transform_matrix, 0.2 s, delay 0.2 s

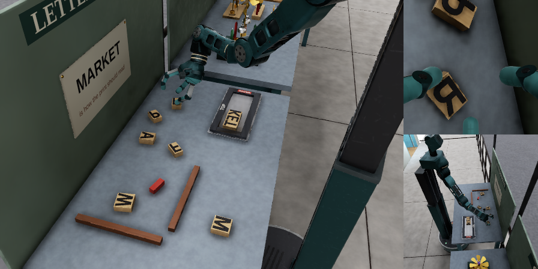R 558 -118 913, 51 29 -81, 78 -56 29, 69, tips 0 -42 153, 37 21 152, -37 21 152. Base. Camera -52 845 1674, 34 -68 -65, -88 -48 4
matrix: 0.366 0.778 0.512 0.558 0.778 -0.557 0.291 -0.118 0.511 0.292 -0.809 0.913; gripper: 0.069; thumb: 0.000 -0.042 0.153; index: 0.037 0.021 0.152; middle: -0.037 0.021 0.152
base: 0.000 0.000 0.000

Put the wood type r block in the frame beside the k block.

matrix: 0.364 0.777 0.514 0.558 0.782 -0.554 0.285 -0.119 0.506 0.298 -0.809 0.895; gripper: 0.065; thumb: 0.000 -0.039 0.153; index: 0.035 0.020 0.152; middle: -0.035 0.020 0.152
